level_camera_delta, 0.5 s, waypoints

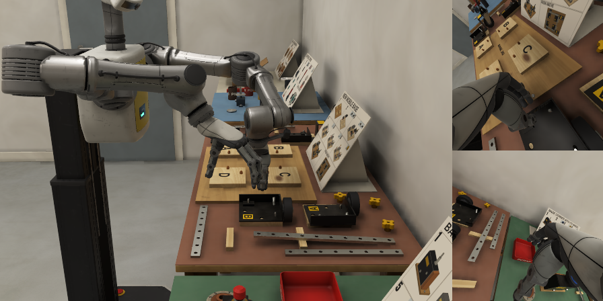R 8 435 1086, 4 100 0, 93 -4 -37, 104, tips 9 -10 133, 25 112 135, 7 113 135, -11 113 131. L 104 612 1426, -1 94 -33, -3 -33 -94, 24, tips 15 -31 134, 25 -71 135, 6 -71 135, -11 -72 131. Base. Camera 1508, -1 33 95, 100 2 0

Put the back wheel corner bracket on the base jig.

R500500500t500500500i500500500m500500500r500500500 L501542501t500500500i500500500m500500500r500500500
